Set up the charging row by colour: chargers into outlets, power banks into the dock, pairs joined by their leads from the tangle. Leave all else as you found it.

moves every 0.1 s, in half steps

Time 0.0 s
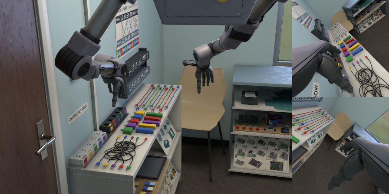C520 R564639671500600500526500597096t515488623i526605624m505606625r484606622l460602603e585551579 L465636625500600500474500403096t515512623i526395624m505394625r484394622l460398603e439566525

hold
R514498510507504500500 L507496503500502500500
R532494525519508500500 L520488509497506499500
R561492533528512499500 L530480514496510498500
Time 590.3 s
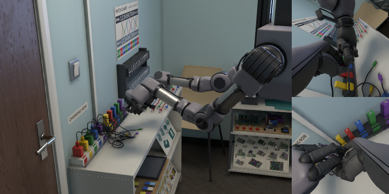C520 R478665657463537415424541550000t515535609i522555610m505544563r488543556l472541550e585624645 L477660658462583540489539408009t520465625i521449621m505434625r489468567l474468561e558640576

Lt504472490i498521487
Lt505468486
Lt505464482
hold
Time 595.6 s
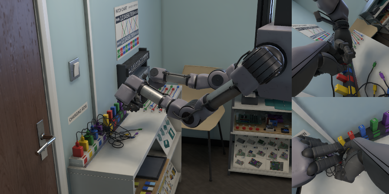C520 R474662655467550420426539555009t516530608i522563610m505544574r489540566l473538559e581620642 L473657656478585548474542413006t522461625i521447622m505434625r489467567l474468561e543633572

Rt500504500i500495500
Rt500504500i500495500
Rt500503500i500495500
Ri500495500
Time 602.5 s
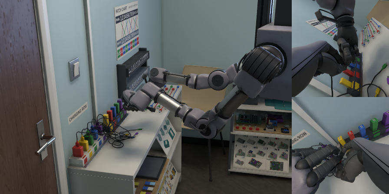C520 R475662655467550420426539555003t515533608i522557610m505545563r488543555l472540551e581620642 L474656655458576550497554416005t521460624i521446622m505434625r489467567l474468561e560644571

Rt501493501i501508500m500499503r500499503l500499502
Rt501494500i501506500m500499507r500498506l501498505
Rt500497500m500498507r500498508l501498506
Rt500501500m500500506r500499506l500499505
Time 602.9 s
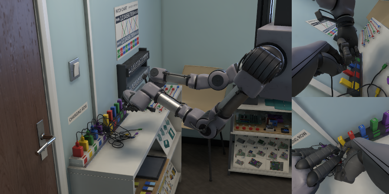C520 R475662655467550420426539555011t515528608i522564610m505543570r489541562l473538556e581620642 L474656655458576550497554416005t521460624i521446622m505434625r489467567l474468561e560644571

Rm500500505r500499504l500500504
hold
R502502503r500500502
R507502507r500500501
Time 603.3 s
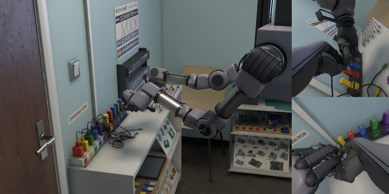C520 R475662655467550420426539555010t516529608i522564610m505543574r489540566l473538559e581620642 L474656655458576550497554416005t521460624i521446622m505434625r489467567l474468561e560644571

R513504513m500500501
R518506522
R528508534
R534506543
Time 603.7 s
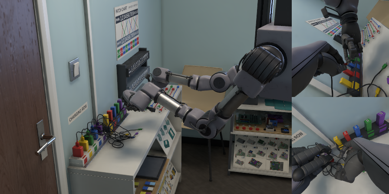C520 R480663661467550420426539555010t516529608i522564610m505543574r489540566l473538559e584623644 L474656655458576550497554416005t521460624i521446622m505434625r489467567l474468561e560644571

R525502532
R510500512
hold
hold
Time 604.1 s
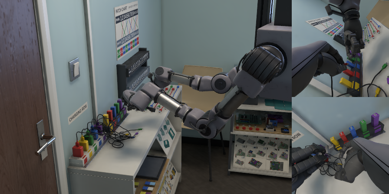C520 R482663664467550420426539555010t516529608i522564610m505543574r489540566l473538559e586625646 L474656655458576550497554416005t521460624i521446622m505434625r489467567l474468561e560644571

hold
R513504494500496504500 L501500502494504506500
R525508484500490507500 L499500503487510513500
R538510478501488509500 L501502502480514517500
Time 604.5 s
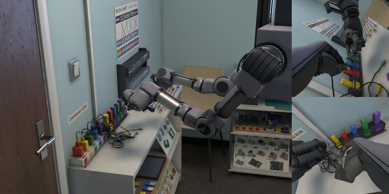C520 R485664662469549419422536551010t516529608i522564610m505543574r489540566l473538559e588629644 L474657655456576547490548413005t521460624i521446622m505434625r489467567l474468561e559644571

R543508475501486513500 L501500502478518521500
R551510473502484515500 L501500502476520522500
R556512469502482515500 L501500502476520522500
R558510468502482515500 L501500502474518523500
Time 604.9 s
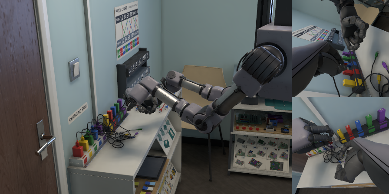C520 R497666656473548417414527543010t516529608i522564610m505543574r489540566l473538559e597639640 L473657655450576540471529409005t521460624i521446622m505434625r489467567l474468561e557641574

R556510469501482513500 L503500501474518523500
R550508474503484512500 L503500501477518519500
R544506477503486512500 L501500502477518519500
R538504478502486511500 L500498500480516517500
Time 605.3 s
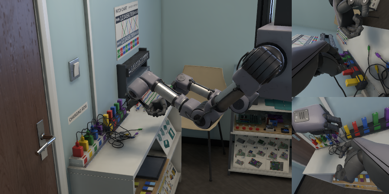C520 R507668650478548415408517534010t516529608i522564610m505543574r489540566l473538559e606647636 L474657655443575534456508410005t521460624i521446622m505434625r489467567l474468561e556637578

R532504483500490507500 L503498501487512513500
R520502490500494504500 L500498500493508507500
hold
hold
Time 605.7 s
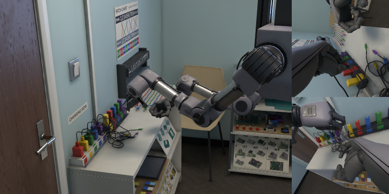C520 R511668648480548415406515530010t516529608i522564610m505543574r489540566l473538559e610649634 L474656655441574534452502412005t521460624i521446622m505434625r489467567l474468561e555636580

hold
hold
hold
B501496502
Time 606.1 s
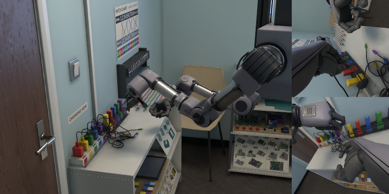C520 R511668648480548415406515530010t516529608i522564610m505543574r489540566l473538559e609649634 L474656655442574534452502412005t521460624i521446622m505434625r489467567l474468561e555636580

B504489507
L502500503 B507480513
L501500506 B509472517
B511464522
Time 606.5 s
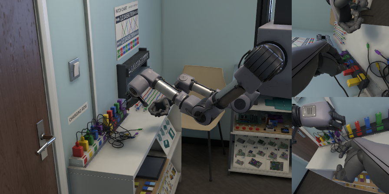C520 R510668651483548414405515527010t516529608i522564610m505543574r489540566l473538559e609649641 L473656657440574532455502411005t521460624i521446622m505434625r489467567l474468561e557636585

B514457526
B516450531
B518445534
B520442536
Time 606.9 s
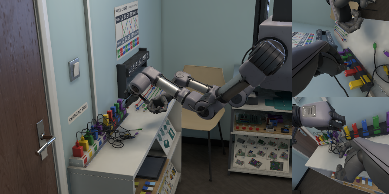C520 R509668663491548413403515518010t516529608i522564610m505543574r489540566l473538559e609649660 L471657665438574526464502407005t521460624i521446622m505434625r489467567l474468561e561636599

B522437540
B523433542
B523433542
B524431543
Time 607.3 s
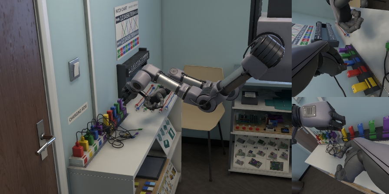C520 R506668675501548412401515507010t516529608i522564610m505543574r489540566l473538559e605649685 L468657673435574519474502403005t521460624i521446622m505434625r489467567l474468561e565636619

B524431543
B523432543
B523435541
B522437539
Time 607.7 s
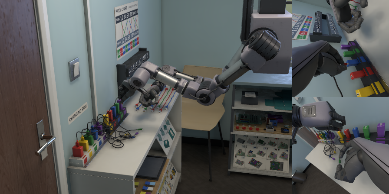C520 R500668690513548413401515493010t516529608i522564610m505543574r489540566l473538559e597649710 L463657682433574510488502401005t521460624i521446622m505434625r489467567l474468561e567636640

B520442536
B518447534
B516453530
B513459526
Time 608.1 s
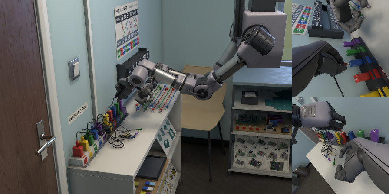C520 R494668699521548415402515484010t516529608i522564610m505543574r489540566l473538559e589649730 L458656688433574503497502400005t521460624i521446622m505434625r489467567l474468561e566636657

B510466521
B508474516
B506482511
B504490506
